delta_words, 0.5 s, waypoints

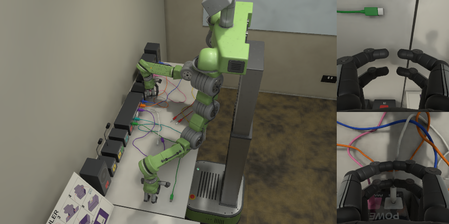R -150 1361 1570, 23 97 -6, -21 -1 -98, 0, tips 18 -5 131, 18 5 132, -18 8 130, -18 -7 131. L -129 1323 769, 0 100 0, -23 0 -97, 13, tips 19 15 130, 18 -15 131, -18 -15 130, -18 15 131. Base. Camera 2249, -3 70 72, 100 4 0

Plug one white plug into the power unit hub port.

R left 10 up 4 away 2 cw 1 open 1t500517486i500473477m500476482r500523482 L right 0 open 1t500500500i500500500m500500500r500500500 B500500500
